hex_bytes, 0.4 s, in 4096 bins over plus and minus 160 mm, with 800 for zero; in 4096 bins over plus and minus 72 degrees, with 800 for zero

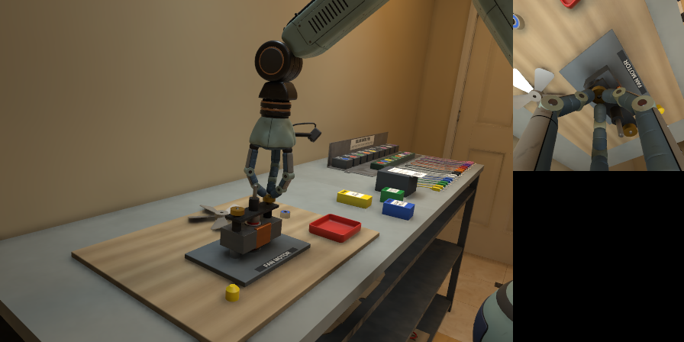R 40 216 738, 0 100 0, -24 0 -97, 13, tips 0 -15 147, 13 7 146, -11 9 146. Base. Camera 353, 2 24 97, 100 -7 0

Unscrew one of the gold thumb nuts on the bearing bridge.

7FE8017FA806803244D838008008008008008007F27FF803800800800
